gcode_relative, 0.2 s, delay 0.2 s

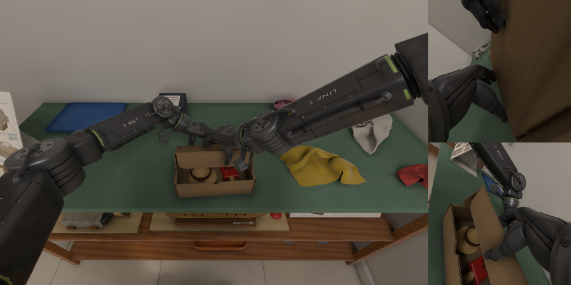R 492 -8 134, 14 16 -98, 65 73 21, 65, tips 13 1 105, 20 80 105, 5 77 105, -8 34 55, -18 33 50. L 594 34 47, 1 -18 -98, -5 98 -18, 81, tips 12 11 103, 19 -89 104, 3 -89 105, -10 -90 102, -24 -87 86. Base. Head 0 46. Camera 135 0 547, 70 0 -72, 0 -100 0

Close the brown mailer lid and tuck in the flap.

T1 G91 G1 X-3.3 Y-1.4 Z-7.5 A0.1 B0.0 C1.5 S44.4
T1 M100 (thumb) -0.9 -4.1 -0.5
T1 M100 (middle) 0.0 0.1 1.1
T1 M100 (ring) 0.0 0.0 -1.3
T1 M100 (little) 0.8 0.1 -1.5
